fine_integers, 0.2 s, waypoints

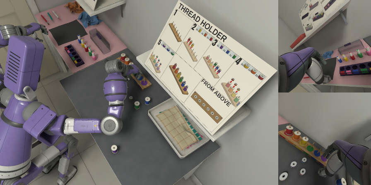R 613 -353 103, 4 0 -100, 94 -34 4, 43, tips 15 17 125, 21 76 126, 4 76 126, -13 76 122. L 519 245 202, 34 3 -94, -94 -8 -34, 40, tips 15 -19 124, 21 -74 126, 4 -74 125, -13 -74 122. Base. Camera -9 -814 1081, 47 31 -83, 55 -84 0
61316,-35332,10311,25483,17929,478,4348,1501,1713,12470,2120,7559,12582,425,7563,12568,-1272,7639,12192,51933,24518,20176,-21139,19313,-3430,3999,1470,-1915,12420,2116,-7407,12552,419,-7421,12509,-1260,-7445,12204,0,0,0

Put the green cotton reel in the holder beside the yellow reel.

58515,-38358,10311,25715,17596,337,4375,1518,1747,12471,2116,7564,12580,428,7569,12564,-1266,7637,12188,51933,24593,20237,-21138,19305,-3419,3978,1482,-1961,12421,2111,-7339,12548,424,-7354,12503,-1257,-7411,12200,7,51,3
